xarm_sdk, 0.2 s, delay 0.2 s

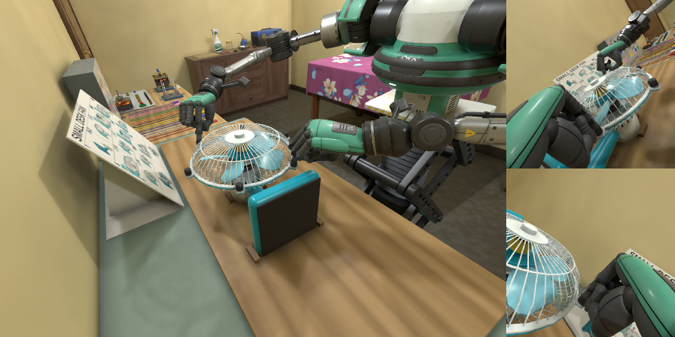R 630 -207 977, 39 44 -81, 63 52 58, 0, tips 21 45 81, 16 52 126, 6 43 74, -10 40 66, -22 39 60. L 492 40 976, 31 -50 -81, -54 61 -58, 0, tips 22 -44 81, 16 -53 126, 6 -44 75, -10 -40 66, -22 -39 60. Base. Camera 762 363 1246, -36 -74 -57, -87 49 -9
right.set_servo_cartesian([629.7, -207.4, 976.8, 144.3, -4.3, 132.6])
right.set_gripper_position(0)
right.move_thumb(21.4, 44.7, 80.7)
right.move_index(16.4, 52.2, 125.8)
right.move_middle(6.1, 43.2, 74.4)
right.move_ring(-9.5, 39.7, 66.4)
right.move_little(-22.2, 38.5, 59.7)
left.set_servo_cartesian([492.4, 39.8, 976.2, -144.4, -4.7, -142.0])
left.set_gripper_position(0)
left.move_thumb(21.5, -44.5, 80.7)
left.move_index(16.3, -53.3, 126.0)
left.move_middle(6.0, -43.5, 74.5)
left.move_ring(-9.6, -40.1, 65.8)
left.move_little(-22.2, -38.8, 59.6)
base.move(0.0, 0.0, 0.0)

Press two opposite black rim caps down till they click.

right.set_servo_cartesian([633.2, -204.8, 983.2, 145.9, -4.8, 132.6])
right.move_thumb(21.4, 44.6, 80.6)
right.move_index(18.4, 41.2, 121.7)
right.move_middle(6.2, 42.8, 74.7)
right.move_ring(-9.5, 39.7, 66.3)
right.move_little(-22.2, 38.5, 59.6)
left.set_servo_cartesian([497.7, 37.2, 982.4, -146.1, -5.1, -141.7])
left.move_thumb(20.7, -44.1, 80.4)
left.move_index(18.7, -39.4, 121.3)
left.move_middle(6.0, -44.0, 74.1)
left.move_ring(-9.6, -40.1, 65.7)
left.move_little(-22.2, -38.8, 59.5)
base.move(0.1, 0.0, 0.0)
